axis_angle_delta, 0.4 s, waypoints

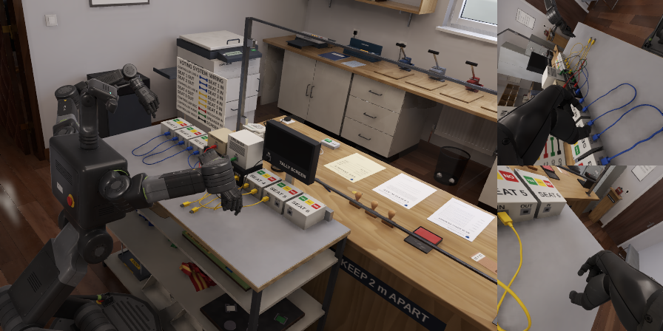R 436 -307 942, -3 -1 -100, 32 -95 0, 21, tips 15 21 124, 15 72 126, 6 43 74, -10 40 66, -21 39 59. L 506 399 1074, 34 0 -94, 0 100 0, 20, tips 15 -22 125, 15 -71 126, 6 -43 74, -10 -40 66, -21 -39 59. Base. Camera -515 -1336 1941, 61 62 -49, 74 -67 9

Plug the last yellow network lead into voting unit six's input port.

right position: -1.6 -0.8 -0.9; rotation: 0.05 -0.22 -0.97 7.2; thumb: 0.0 0.0 0.0; index: 0.0 0.0 0.0; middle: 0.0 0.0 0.0; ring: 0.0 0.0 0.0; little: 0.0 0.0 -0.1
left position: 0.0 0.0 0.0; rotation: -0.95 -0.31 -0.01 0.2; gripper: 2.1; thumb: 0.0 0.0 0.0; index: 0.0 0.1 0.0; middle: 0.0 0.0 0.0; ring: 0.0 0.0 0.0; little: 0.1 0.0 -0.1
base: 0.0 0.0 0.0
